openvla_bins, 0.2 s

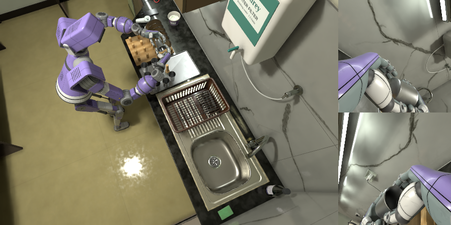R -57 -467 1462, -39 -86 33, 92 -37 12, 47, tips 14 14 125, 23 76 126, 6 75 125, -10 42 56. L -75 -509 1479, 38 86 -33, -92 37 -11, 64, tips 15 -7 125, 23 -86 126, 7 -86 126, -10 -41 66. Base. Camera 2293, -2 -35 -94

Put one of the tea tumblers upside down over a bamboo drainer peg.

128 128 128 128 128 128 85 128 128 128 128 128 128 128 128 128 128 128 128 129 128 128 128 128 128 170 128 128 128 128 128 128 128 128 128 128 128 128 128 128 128
